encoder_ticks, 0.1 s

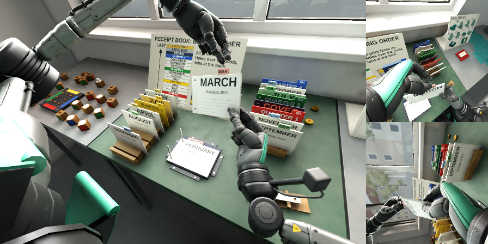R joints 72 20 -100 115 -41 -65 -135, 449 167 964, 36 83 42, 89 -16 -43, 0, tips 15 40 124, 23 53 125, 6 53 124, -9 40 61, -21 39 55. L joints 106 71 -76 95 118 -77 42, 509 237 1063, -36 -65 -67, -92 10 39, 2, tips 14 -39 125, 23 -56 126, 6 -56 125, -10 -43 56, -22 -41 51. Torso joints 192. Base. Head 38 36. Camera 151 54 1241, 52 50 -69, 60 -79 -12
2866,2278,908,3362,1584,1304,513,0,15,40,124,23,53,125,6,53,124,-9,40,61,-21,39,55,3253,2858,1180,3131,3395,1169,2531,2,14,-39,125,23,-56,126,6,-56,125,-10,-43,56,-22,-41,51,192,0,0,2048,2480,2454

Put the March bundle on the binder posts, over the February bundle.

2841,2271,922,3394,1672,1283,495,0,17,61,115,21,42,120,5,45,120,-10,40,59,-21,39,53,3259,2810,1173,3132,3318,1197,2568,15,15,-32,124,23,-62,126,6,-62,125,-10,-41,60,-21,-39,54,192,0,0,2048,2480,2454
